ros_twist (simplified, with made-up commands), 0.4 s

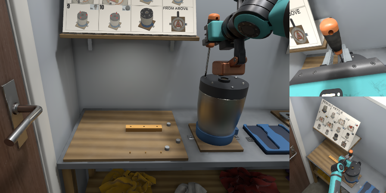R 440 312 348, 84 36 -41, 39 -92 1, 26. Base. Camera -269 351 451, 89 22 -41, 25 -97 3

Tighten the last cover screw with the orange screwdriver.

twist: {linear: {x: 0.001, y: 0.002, z: 0.002}, angular: {x: 0.01, y: -0.01, z: -0.42}}
gripper: {position: 0.016}
cmd_vel: {linear: {x: 0.000, y: 0.000}, angular: {z: 0.000}}
